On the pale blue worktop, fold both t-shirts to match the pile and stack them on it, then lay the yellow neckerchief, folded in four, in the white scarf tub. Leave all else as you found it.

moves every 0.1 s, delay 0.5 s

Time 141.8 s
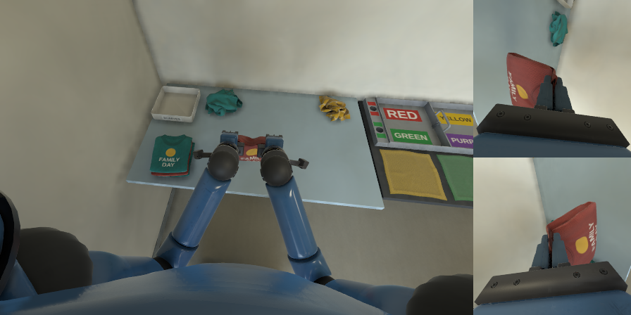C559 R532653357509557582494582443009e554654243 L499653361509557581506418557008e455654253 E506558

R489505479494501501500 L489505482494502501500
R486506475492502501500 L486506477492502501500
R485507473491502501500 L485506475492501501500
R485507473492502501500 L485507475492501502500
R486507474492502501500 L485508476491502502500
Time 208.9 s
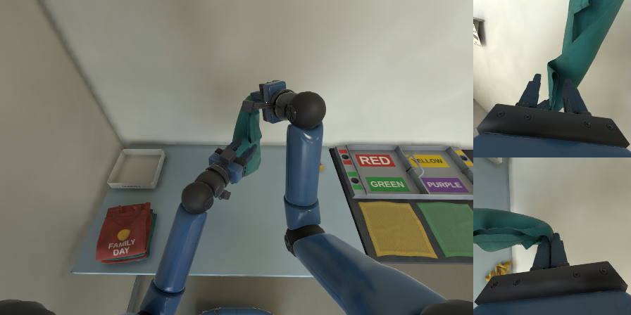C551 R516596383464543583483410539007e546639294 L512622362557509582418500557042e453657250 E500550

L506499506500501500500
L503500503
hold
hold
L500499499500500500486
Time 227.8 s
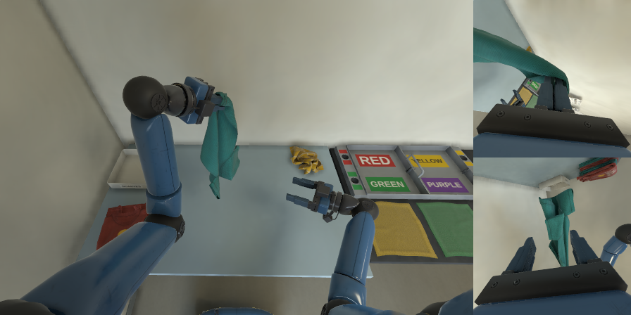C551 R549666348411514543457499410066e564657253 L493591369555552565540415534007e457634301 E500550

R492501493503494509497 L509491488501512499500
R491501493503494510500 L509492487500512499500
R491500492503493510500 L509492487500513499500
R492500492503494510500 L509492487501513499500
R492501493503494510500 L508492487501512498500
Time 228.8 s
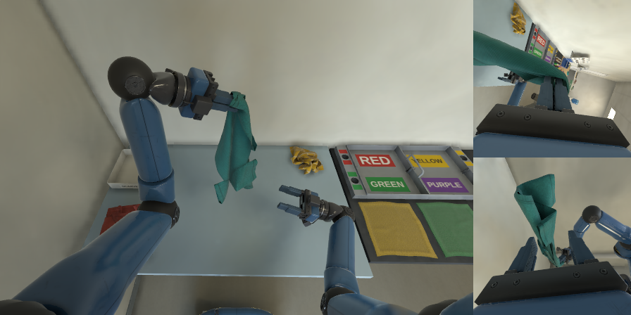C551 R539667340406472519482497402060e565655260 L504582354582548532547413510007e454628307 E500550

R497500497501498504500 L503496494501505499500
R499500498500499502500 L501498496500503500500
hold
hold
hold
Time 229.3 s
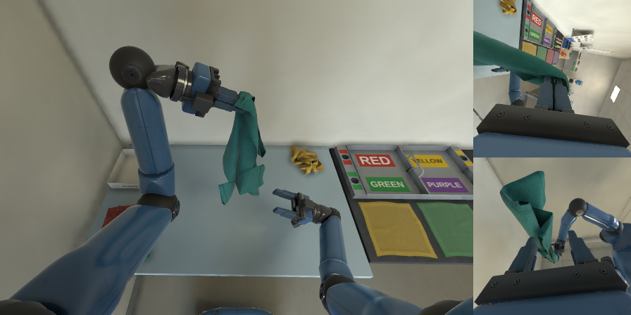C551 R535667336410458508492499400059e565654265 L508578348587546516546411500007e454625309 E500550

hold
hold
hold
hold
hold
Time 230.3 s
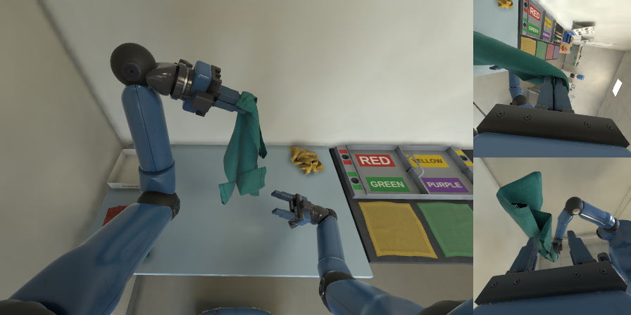C551 R534667336411455505494500400057e565653267 L509577347588546512546411498007e454624310 E500550

R477491504500494503495
R478489501500495503500
R478488499500495502497
R479487498500495502500
R480487498500496503500
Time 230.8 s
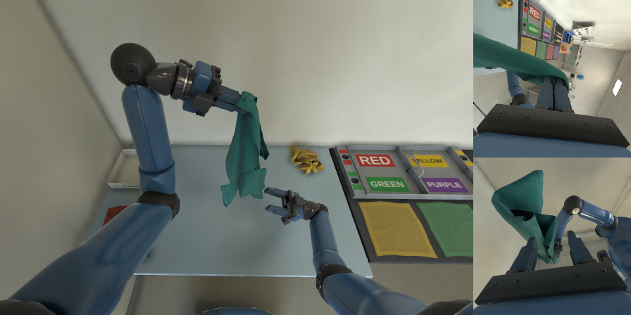C551 R527665338413451499501500400054e564652272 L509577347588546512546411498007e454624310 E500550

R482487497499497502500
R485488496499497502497
R489491496
R493494498500499501500
R497496499
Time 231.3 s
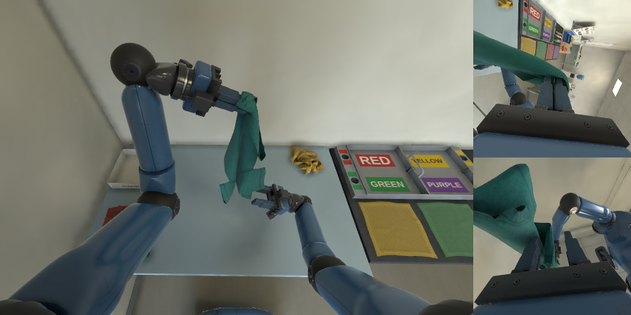C551 R515659339416447490512500401046e559650276 L509577347588546512546411498007e454624310 E500550

hold
R500500499
hold
hold
hold
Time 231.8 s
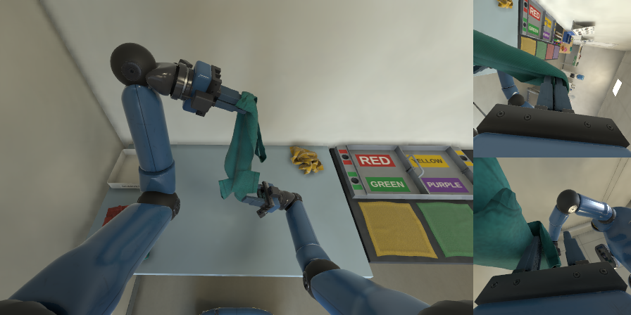C551 R507653338418444486517500401043e556651273 L509577347588546512546411498007e454624310 E500550

hold
R500500500
hold
hold
hold
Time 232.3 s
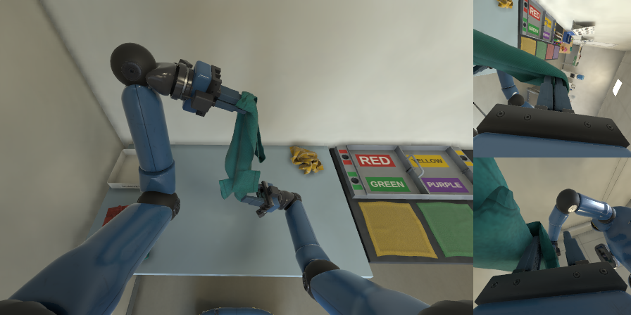C551 R507653337418444486517500401043e556652273 L509577347588546512546411498007e454624310 E500550

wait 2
R498499500500500500489
R496499502500500500478
R496499502
R496500501500500500471
R496500501
R497499502500500500495
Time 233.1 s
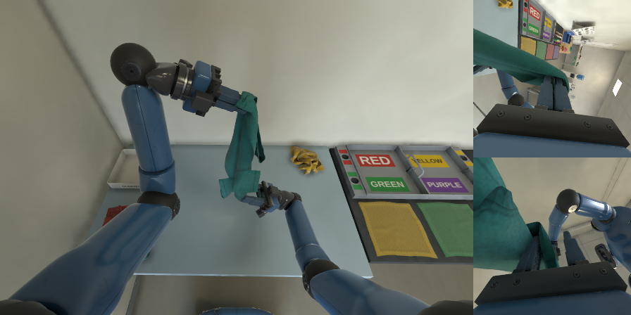C551 R507653337418444486517500401043e556651273 L509577347588546512546411498007e454624310 E500550

R497499502500500500495
R498499501
R499499500
hold
hold
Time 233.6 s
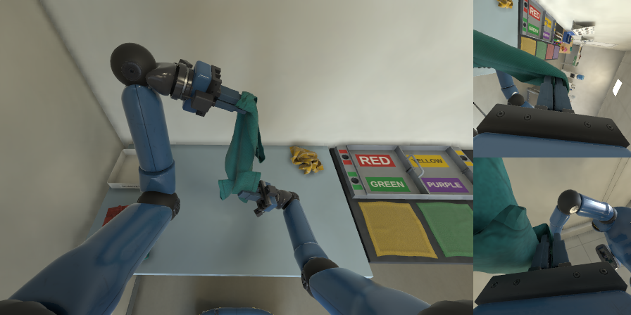C551 R505653338418444486517500401007e555651275 L509577347588546512546411498007e454624310 E500550

R500500500
hold
hold
hold
hold
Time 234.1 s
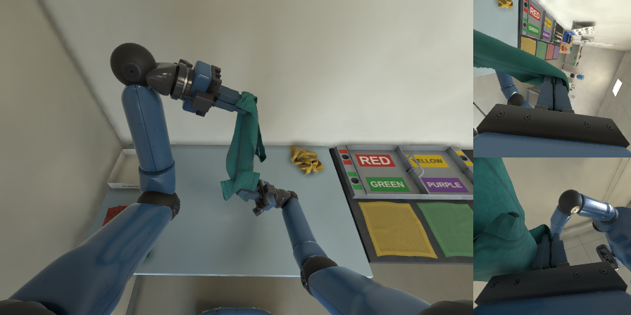C551 R504653339418444486517500401007e555651275 L509577347588546512546411498007e454624310 E500550

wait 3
R507495499496499498500 L497503502500499500500
R514489498492498497500 L494508505500498500500
R521484497488498496500 L491512507499498500500
R525481496484498494500 L489514508499497501500
R526480496483498494500 L488515508500497501500
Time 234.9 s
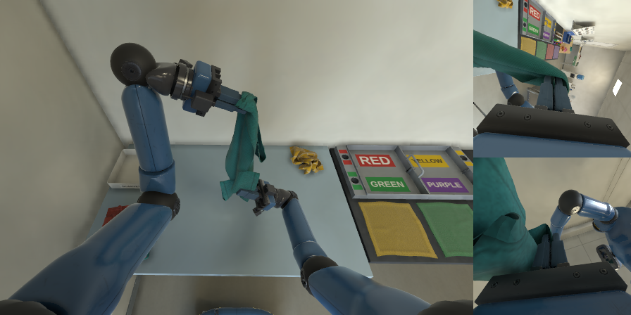C551 R504653339418444486517500401007e555651275 L509577347588546512546411498007e454624310 E500550

R525480497483498495500 L488514508500497501500
R523481497483497495500 L487514509499497500500
R522481498483497494500 L488514508499497500500
R520482498483497494500 L488513507499497501500
R519482498483497495500 L488513506499497501500
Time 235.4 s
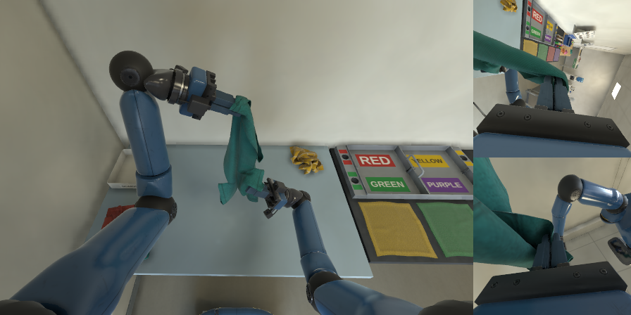C551 R514645338414449495519478404007e559655262 L504583351587546515547412500007e451628307 E500550

R518482498483497495500 L489513505499497501500
R517482498483498494500 L489512505500497501500
R515482499483498494500 L488511504500497501500
R512482499483497494500 L488511503499497501500
R510483499483497494500 L489511503499497500500
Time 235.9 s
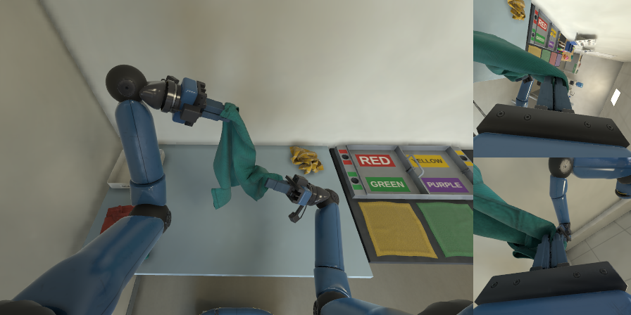C551 R526635336409460506519446418007e561657255 L497591355586548519548412505007e447632303 E500550

R509483499483497495500 L489511503499497500500
R507483499483497495500 L489510502499497501500
R505484500483498495500 L489509501499497501506
R504483500482499497500 L489508500497496500500
R502482500482500499500 L490507499495495499519
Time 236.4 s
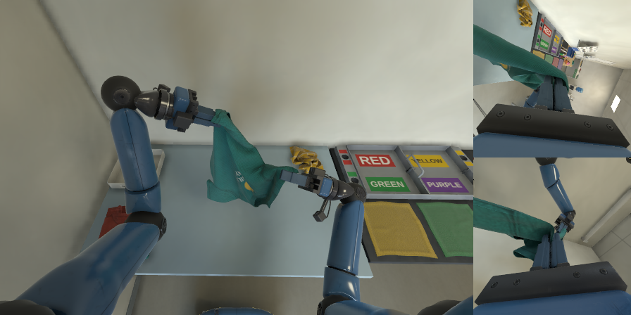C551 R534625336404474513514421441007e563656256 L491598357584549523549413509007e444636299 E500550

R502482501482500499500 L490507499495495498500
R502483501482500500500 L490507499494495498519
R501483501482501500500 L490507498494496498500
R501483501482501500500 L490507498494496498512
R501484502482501500500 L489507498494495498500
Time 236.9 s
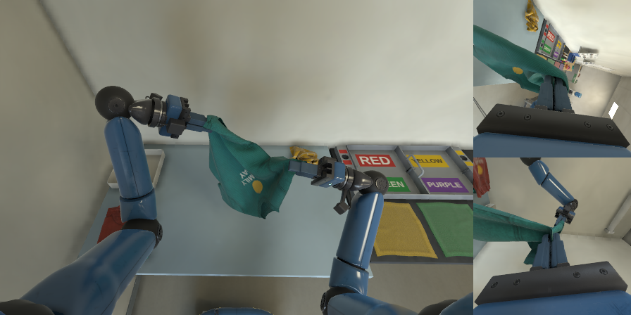C551 R538616336402487516508405471007e565655260 L485603358582550527548414515014e442638295 E500550

R501485502481501501500 L488508497493494497500
R500485501482502501500 L484509497490493495500
R499485501482503501500 L480509497487492493500
R499485502482503502500 L477510496486491493500
R498485502482503502500 L476511496486490493503
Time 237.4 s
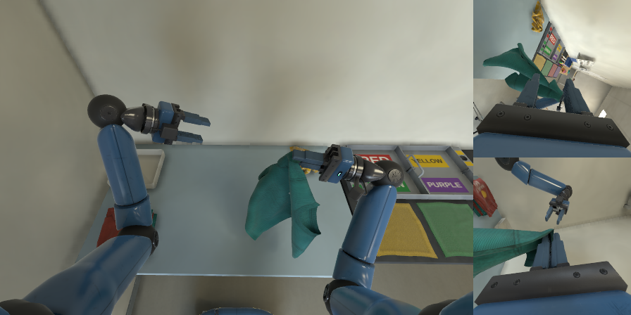C551 R538608336402494520507400502007e568654263 L480607358582550528543414528052e440640293 E500550

R498486502482504502500 L477512496486491493500
R498487502482504502500 L478513496486491493505
R499489501482503501500 L482514496486491493500
R499489501483503501500 L486514496486491493500
R499491502484504502500 L493515495486493492500
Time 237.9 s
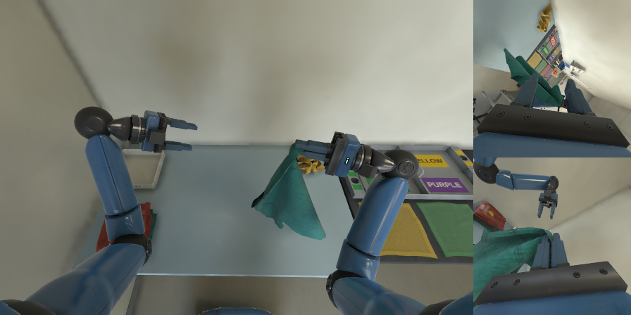C551 R538599338403500526510408539007e570652269 L469612356583547530527419553052e435644286 E500550

R499492501486504503500 L499516495487495490500
R499492501487504503500 L502517495487496489500
R499493501488504503500 L503518494486497489500
R499493501489504503500 L505520494486497489500
R499493501489504503500 L507521495486497489500
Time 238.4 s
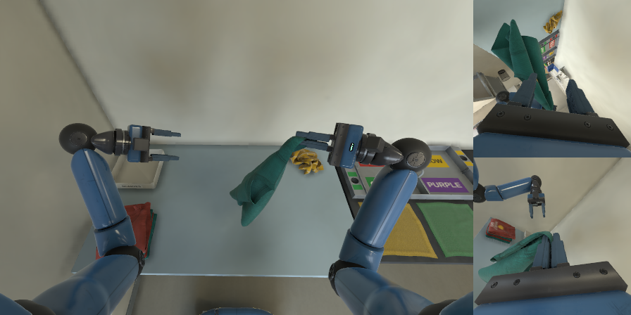C551 R538593339405507531515425564007e572650274 L459619354583545532507433574057e432647280 E500550

R499494501488504502500 L509523495486498489500
R499495501488504502500 L511524495486498488500
R499495501489504503500 L514525495486497488500
R499496501489504503500 L516525495487497489500
R499497500490504502500 L517524495488498490500
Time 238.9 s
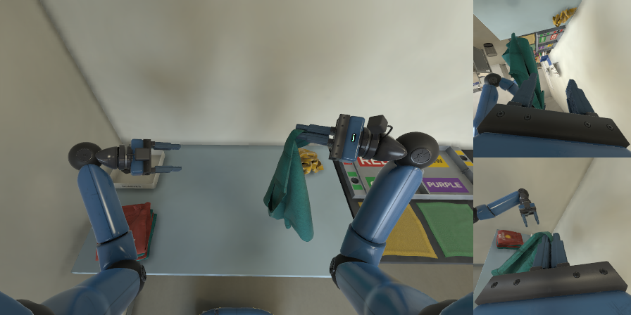C551 R537589340407510536524444579007e573648277 L460629351589535529489455589057e435651272 E500550

R500498500491503502500 L517521496490498491500
R500499501493502502500 L514516497492498494500
R500499501496502501500 L510511498494499496500
R500499500498501500500 L505506499
hold
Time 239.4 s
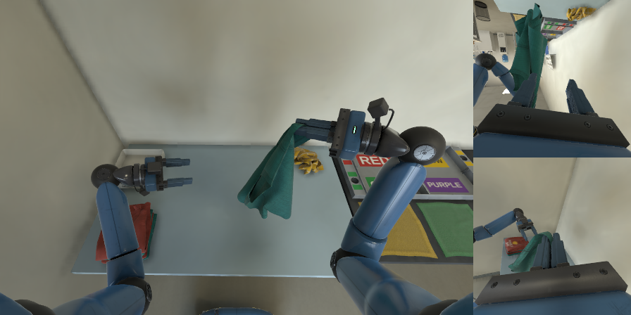C551 R536586340410515540534466588007e574646280 L468644348595520525477487596057e441655261 E500550

hold
hold
hold
hold
hold
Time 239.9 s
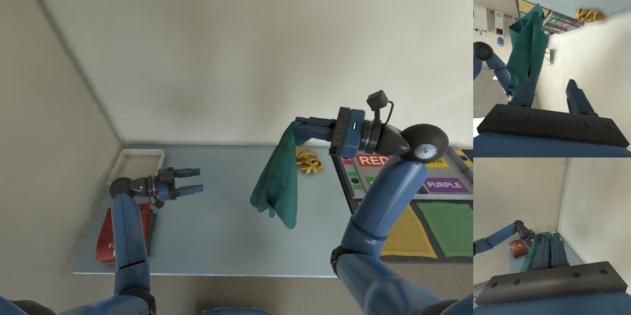C551 R536586341411518542537474589007e574646281 L474651347596514525474500597057e443656257 E500550

hold
hold
hold
hold
hold
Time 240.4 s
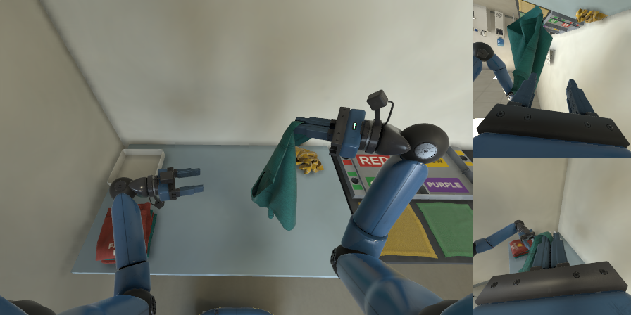C551 R536586341411518542537474589007e574646281 L474651347596514525474500597057e443656258 E500550

hold
hold
hold
hold
hold
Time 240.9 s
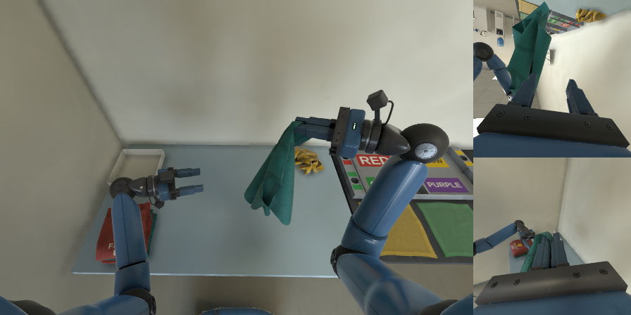C551 R536586341411518542537474589007e574646281 L474651347596514525474500597057e443656258 E500550

hold
hold
hold
hold
hold
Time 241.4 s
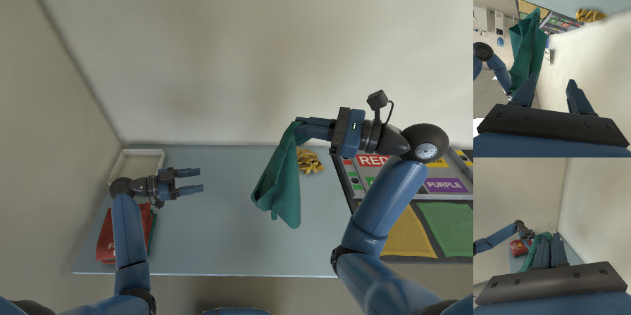C551 R536586341411518542537474589007e574646281 L474651347596514525474500597057e443656258 E500550

hold
hold
hold
hold
hold
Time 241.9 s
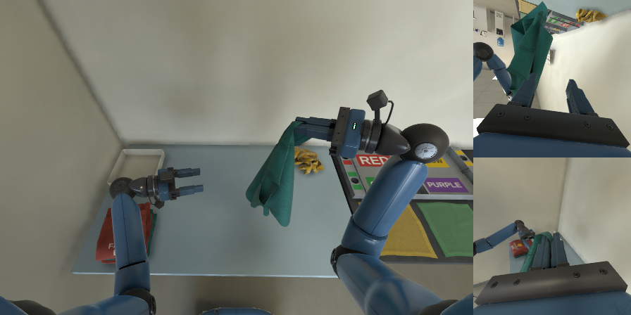C551 R536586341411518542537474589007e574646281 L474651347596514525474500597057e443656258 E500550

hold
hold
hold
hold
hold
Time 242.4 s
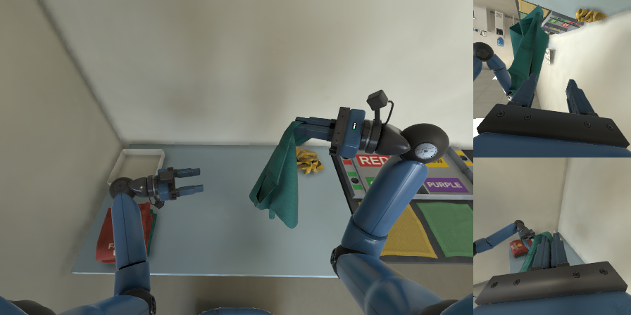C551 R536586341411518542537474589007e574646281 L474651347596514525474500597057e443656258 E500550

hold
hold
R498500505 L502492499500498500500
R496501511500501500500 L504484498499495501497
R495501516500503500500 L507476497499492502500
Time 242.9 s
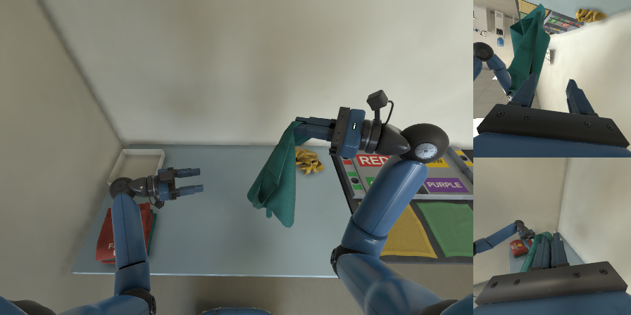C551 R536586341411518542537474589007e574646281 L474651347596514525474500597057e443656258 E500550

R494500519500503501500 L509471497499490502500
R494500521500503501500 L510469498499489502500
R493501521500503500500 L512470499499489502496
R493501522500503500500 L513470501499489502500
R493501522500503500500 L513471502499488502500
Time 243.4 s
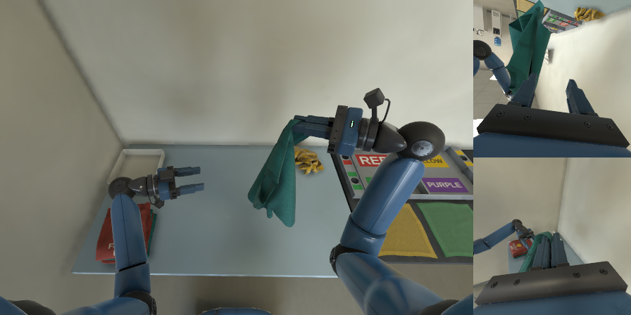C551 R535586344411518543538474589007e573645283 L475646347594516530469501595055e444657254 E500550

R492501522500504500500 L514472502499488503500
R492501522500504500500 L516472502499488503495
R492500522500504500500 L517472503498489502500
R492500521500504500500 L518474505498490502500
R492501521500504500500 L519476509498490502500
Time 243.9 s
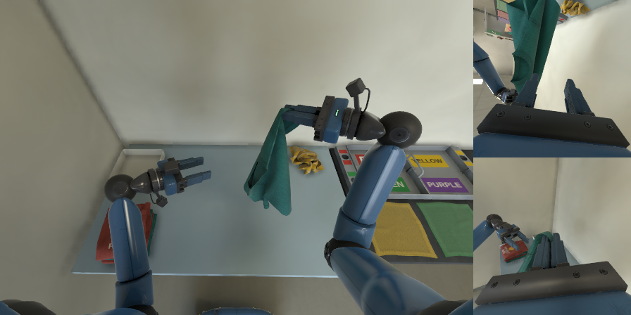C551 R531587356414517548543475587007e570643287 L481630347585521549450501586050e447657250 E500550

R492501520500504500500 L520477511498490502497
R492501519500503500500 L521479513497491502500
R492501518500503500500 L521481515497491503500
R493501515500503500500 L519484514498492503500
R495501512501503500500 L517487512499493502500
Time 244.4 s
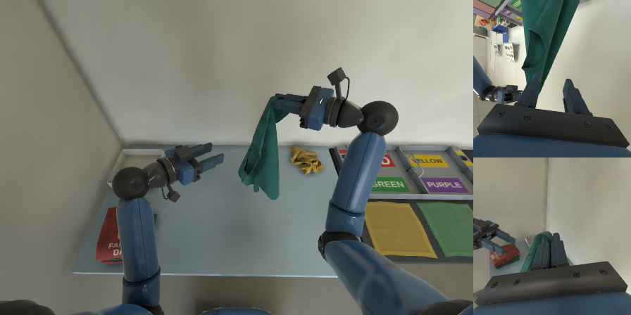C551 R527587367417517553548475584007e567642291 L490616348572527564434500575045e448657254 E500550

R496500509 L512490509499495501500
R497499506500501501500 L508493506499497500497
L504497503
R499500500500501500500
L500499499
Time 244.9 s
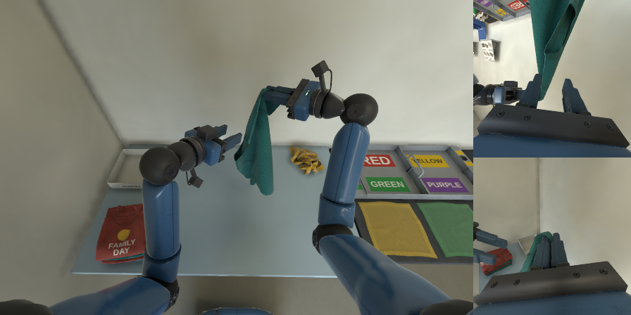C551 R522588378421518558553475581007e563640294 L502604356558533575421500561042e458652271 E500550

hold
hold
hold
R500499500
hold
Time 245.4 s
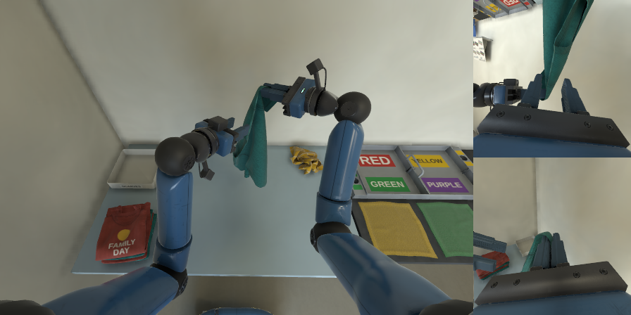C551 R521588381422517560555474580007e562639294 L505602359554534577418500558039e460650274 E500550

hold
L502500501500497500503
L506501502500493501505
L509502504500491501500
L511502506500489500508
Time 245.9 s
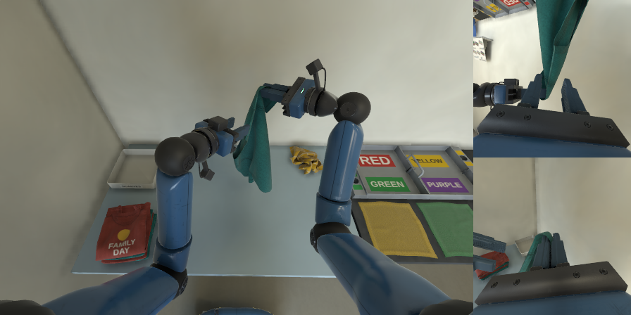C551 R521588381422517560555474579007e562639294 L505602359555534577418500558039e460650274 E500550

L510502509500488500500
L509502511500488500500
L508503513500488500500
L508504515500488500500
L506504516499490500500
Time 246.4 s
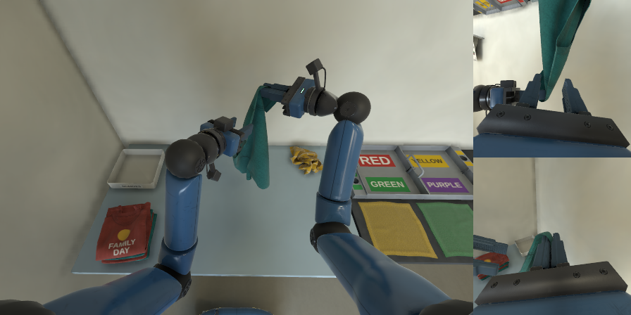C551 R521588381422517560555474580007e562639295 L508603360546535582413500549047e465650273 E500550

L504503515499493500500
L502503512500495500500
L502502508500497500500
hold
hold
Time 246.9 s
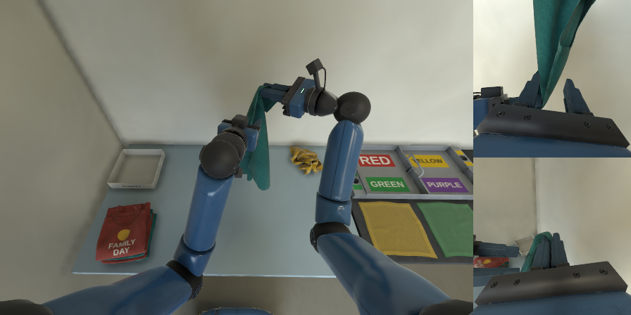C551 R521588381422517560555474579007e562639295 L513605368526535590404500528047e472647275 E500550

hold
hold
hold
hold
hold
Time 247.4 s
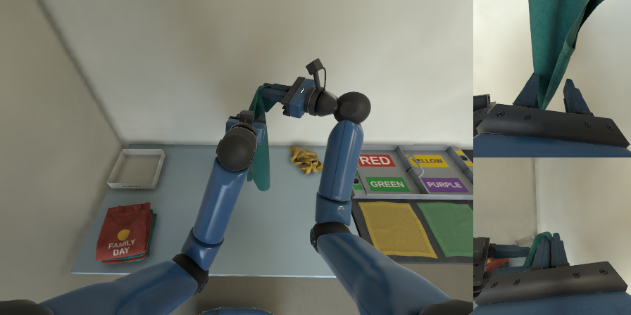C551 R521588381422517560555474580007e562639294 L514606372520536591402500521047e474646276 E500550

hold
hold
hold
hold
hold
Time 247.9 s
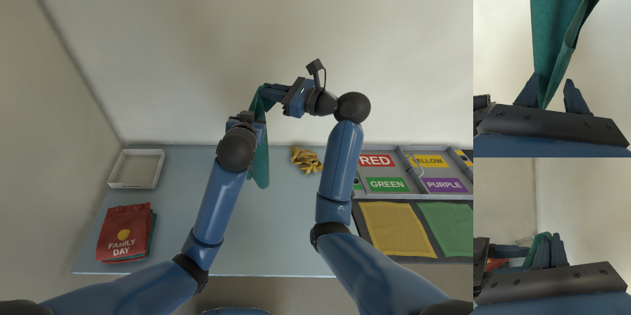C551 R521588381422517560555474580007e562639294 L514606372520536591402500521047e474646276 E500550

hold
hold
hold
hold
hold
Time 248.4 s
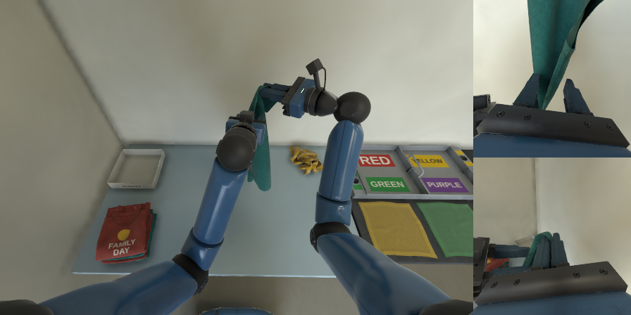C551 R521588381422517560555474580007e562639295 L514606372520536591402500521047e474646276 E500550

hold
hold
hold
hold
hold
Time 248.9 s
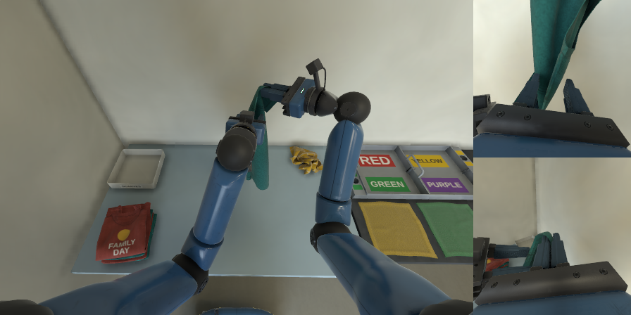C551 R521588381422517560555474580007e562639295 L514606372520536591402500521047e474646276 E500550

hold
hold
hold
hold
hold
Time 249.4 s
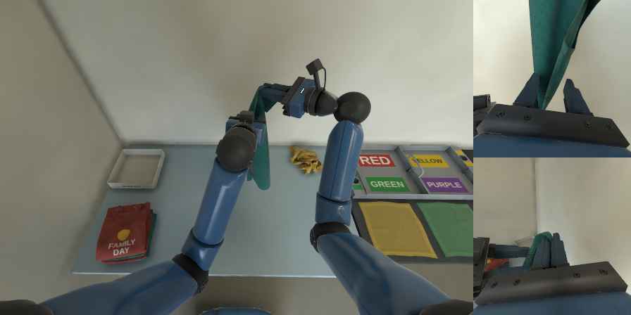C551 R521588381422517560555474580007e562639295 L514606372520536591402500521047e474646276 E500550

hold
hold
hold
hold
hold
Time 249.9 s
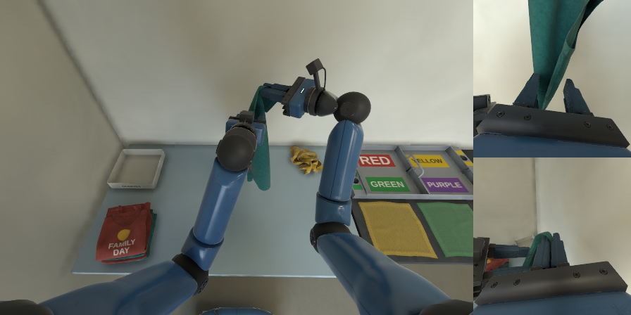C551 R521588381422517560555474580007e562639295 L514606372520536591402500521047e474646276 E500550

L500500500500500500489
hold
L501500501500500500477
hold
L501500501500500500479
hold
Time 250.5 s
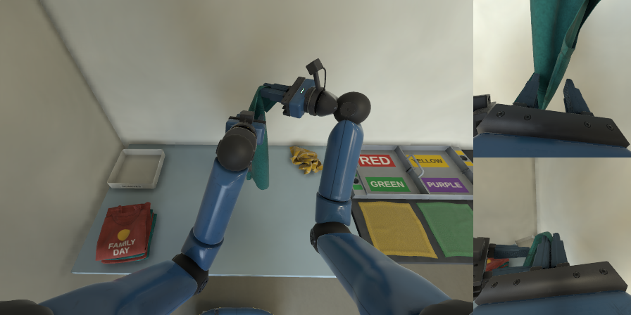C551 R521588381422517560555474580007e562639295 L514606372520536591402500521047e474646276 E500550

L501500500
L501499500500500500494
L501499500500500500494
hold
L500500500
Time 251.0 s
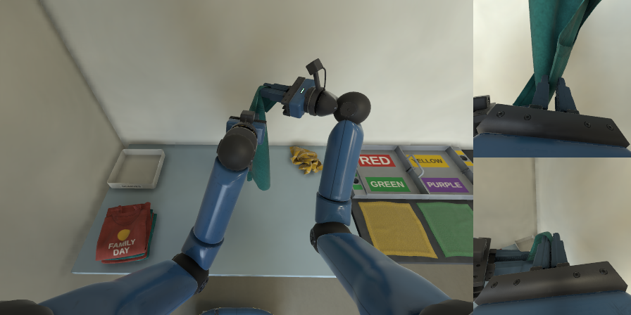C551 R521588381422517560555474580007e562639295 L514606373520536591402500521012e474646277 E500550

hold
hold
hold
hold
hold
